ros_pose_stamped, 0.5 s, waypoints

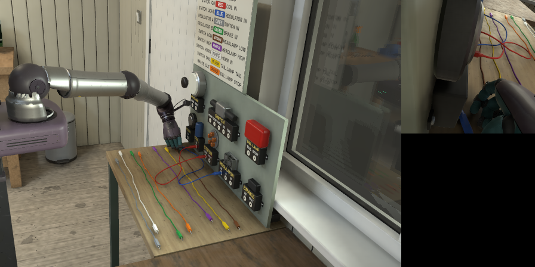R 676 148 -3, 32 -15 -93, -40 -92 2, 20, tips 17 22 106, 17 72 108, 6 43 74, -10 40 66, -22 39 59. Base. Camera -85 -1220 742, 49 78 -39, 86 -50 7
pose: {position: {x: 0.6764, y: 0.1479, z: -0.0030}, orientation: {x: 0.963, y: -0.197, z: 0.176, w: 0.044}}
gripper: {position: 0.0205}
thumb: {thumb_x: 0.0166, thumb_y: 0.0222, thumb_z: 0.1064}
index: {index_x: 0.0166, index_y: 0.0721, index_z: 0.1081}
middle: {middle_x: 0.0062, middle_y: 0.0432, middle_z: 0.0740}
ring: {ring_x: -0.0101, ring_y: 0.0400, ring_z: 0.0661}
little: {little_x: -0.0218, little_y: 0.0391, little_z: 0.0593}
base: {forward: 0.0000, left: 0.0000, turn_left: 0.000}

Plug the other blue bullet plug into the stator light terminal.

pose: {position: {x: 0.6764, y: 0.1474, z: -0.0044}, orientation: {x: 0.963, y: -0.197, z: 0.176, w: 0.044}}
gripper: {position: 0.0125}
thumb: {thumb_x: 0.0175, thumb_y: 0.0271, thumb_z: 0.1063}
index: {index_x: 0.0176, index_y: 0.0661, index_z: 0.1081}
middle: {middle_x: 0.0062, middle_y: 0.0436, middle_z: 0.0735}
ring: {ring_x: -0.0101, ring_y: 0.0399, ring_z: 0.0661}
little: {little_x: -0.0213, little_y: 0.0390, little_z: 0.0585}
base: {forward: 0.0000, left: -0.0002, turn_left: 0.000}
